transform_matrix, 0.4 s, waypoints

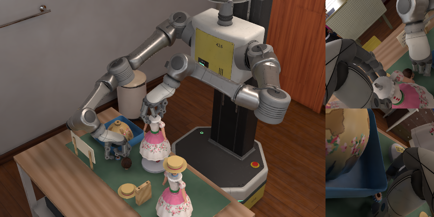R 696 -15 13, 12 20 -97, -80 60 3, 18, tips 16 27 122, 18 75 124, 7 47 80, -11 43 72. L 604 111 250, 0 0 -100, -97 25 0, 38, tips 14 -23 134, 26 -77 135, 7 -78 136, -11 -46 60. Base. Camera 1463 1016 1239, -56 -56 -61, -70 71 -1
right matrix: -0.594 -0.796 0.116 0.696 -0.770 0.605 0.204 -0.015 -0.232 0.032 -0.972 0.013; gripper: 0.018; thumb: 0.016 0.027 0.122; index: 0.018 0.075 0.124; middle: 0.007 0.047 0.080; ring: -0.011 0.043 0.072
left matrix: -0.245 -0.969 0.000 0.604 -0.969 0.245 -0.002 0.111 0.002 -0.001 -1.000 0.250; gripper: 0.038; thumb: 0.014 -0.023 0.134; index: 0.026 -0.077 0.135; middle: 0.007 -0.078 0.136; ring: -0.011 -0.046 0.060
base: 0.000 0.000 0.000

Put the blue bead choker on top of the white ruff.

right matrix: -0.595 -0.796 0.116 0.697 -0.770 0.605 0.204 -0.016 -0.232 0.032 -0.972 0.012; gripper: 0.009; thumb: 0.017 0.033 0.122; index: 0.019 0.068 0.124
left matrix: -0.245 -0.969 0.000 0.604 -0.969 0.245 -0.002 0.111 0.002 0.000 -1.000 0.251; gripper: 0.040; thumb: 0.014 -0.023 0.133; index: 0.026 -0.078 0.135; middle: 0.007 -0.079 0.136; ring: -0.011 -0.046 0.061
